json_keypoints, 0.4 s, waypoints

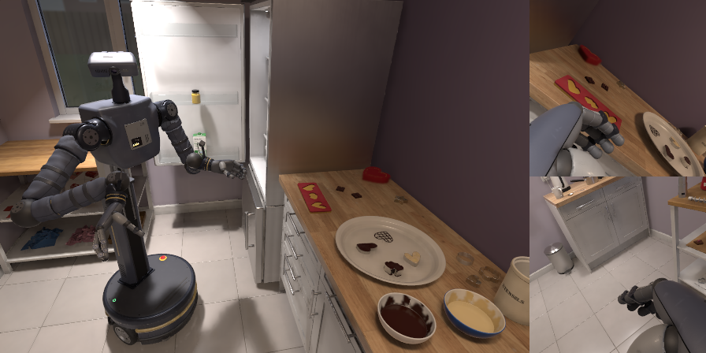R 493 -449 152, 76 -10 -64, -21 -97 -9, 96, tips 15 -12 123, 21 106 124, 4 106 125, -13 107 122, -28 104 102. L 569 105 166, 90 -38 -21, -39 -92 0, 47, tips 15 -16 124, 21 -77 125, 4 -78 125, -13 -78 122, -28 -81 109. Base. Camera 1185 -920 764, -38 81 -45, 90 44 2
{"right": {"points": [401.1, -437.4, 229.0, 504.6, -393.0, 157.8, 480.5, -505.9, 146.8], "thumb": [15.0, -12.1, 123.1], "index": [21.1, 105.7, 124.2], "middle": [4.0, 106.4, 125.3], "ring": [-12.5, 106.7, 121.6], "little": [-28.2, 104.4, 102.2]}, "left": {"points": [461.1, 150.3, 191.0, 556.3, 73.9, 165.8, 582.3, 135.7, 165.8], "thumb": [15.2, -15.5, 124.3], "index": [20.6, -77.4, 125.0], "middle": [3.5, -77.6, 125.2], "ring": [-12.7, -78.1, 121.6], "little": [-27.6, -80.6, 109.0]}, "base": [0.0, 0.0, 0.000]}

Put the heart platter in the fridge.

{"right": {"points": [402.0, -436.1, 229.1, 505.6, -391.9, 157.8, 481.4, -504.8, 146.9], "thumb": [14.9, -12.0, 123.1], "index": [21.1, 105.6, 124.3], "middle": [3.9, 106.3, 125.3], "ring": [-12.6, 106.7, 121.6]}, "left": {"points": [461.6, 152.4, 190.8, 556.6, 75.7, 165.6, 582.8, 138.0, 165.5], "thumb": [15.3, -15.5, 124.3], "little": [-27.2, -80.7, 108.7]}, "base": [10.7, -0.8, -0.153]}
